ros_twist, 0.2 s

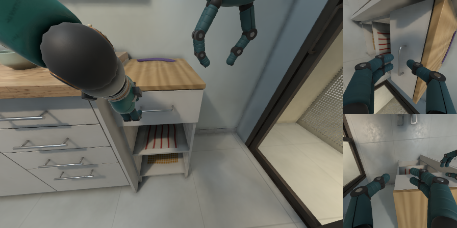R 467 -130 303, 0 0 -100, 1 100 0, 43, tips 0 -31 145, 12 29 147, -12 29 147. L 517 87 156, 70 0 -72, 72 0 70, 28, tips 0 24 145, 12 -21 146, -12 -22 147. Base. Camera 195 -6 354, 80 -6 -59, -7 -100 0

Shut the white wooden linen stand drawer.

finished: true
